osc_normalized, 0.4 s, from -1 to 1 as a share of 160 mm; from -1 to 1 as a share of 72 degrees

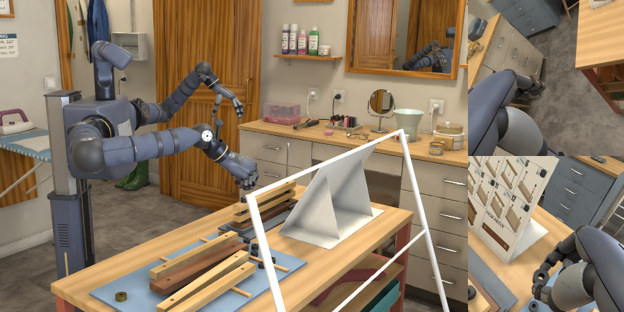R 592 -267 199, 6 43 -90, 99 -12 1, 7, tips 15 31 124, 15 61 125, 7 44 64, -10 41 57, -22 41 52. L 418 446 278, 0 0 -100, -100 0 0, 96, tips 15 12 123, 21 -106 124, 4 -106 125, -13 -107 122, -28 -104 102. Base. Camera 760 -1720 687, -14 96 -26, 99 14 0

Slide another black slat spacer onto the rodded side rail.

[-0.210, 0.387, 0.448, 0.005, 0.003, -0.081, 1.00, 0.000, 0.000, 0.000, 0.000, 0.000, 0.000, 0.000, 0.000, 0.000, 0.000, 0.000, 0.000, -0.002, 0.007, -0.007, 0.000, 0.000, 0.000, 0.000, 0.000, 0.000, -1.00, 0.000, 0.000, 0.000, 0.000, 0.000, 0.000, 0.000, 0.000, 0.000, 0.000, 0.000, 0.000, 0.000, 0.000, 0.000, 0.000, 0.000, 0.000]
